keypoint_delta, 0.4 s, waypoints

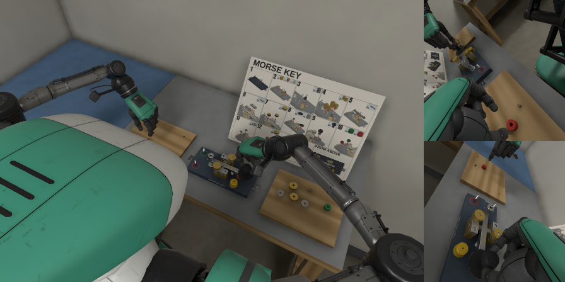R 113 764 537, 0 100 3, -70 -2 71, 14, tips 15 27 124, 15 67 125, 7 45 70, -10 42 62, -21 41 56. L -222 770 692, 0 100 0, -80 0 60, 17, tips 16 -25 125, 15 -69 125, 7 -44 74, -10 -40 66, -21 -39 59. Base. Camera 849, 0 77 64, 100 -1 0

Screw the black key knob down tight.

R500499501504500492495501502t494497500i507504500m500500499l500500499 L500499499496500503504500497t500499500i500501500m500499499r500499499l500500500 B500500500
